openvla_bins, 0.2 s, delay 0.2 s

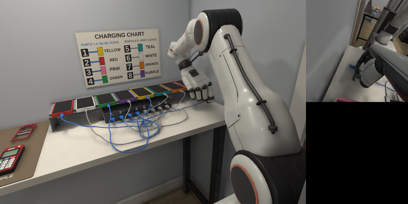R 263 0 848, 33 82 46, 28 38 -88, 0, tips 24 57 155, 26 75 157, 9 64 89, -14 61 80, -31 60 72. Base. Camera 343, -7 -93 -36

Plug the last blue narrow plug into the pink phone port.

129 124 126 126 101 121 0 128 131 126 129 125 126 128 128 128 128 128 128 128 128 128 128 128 128
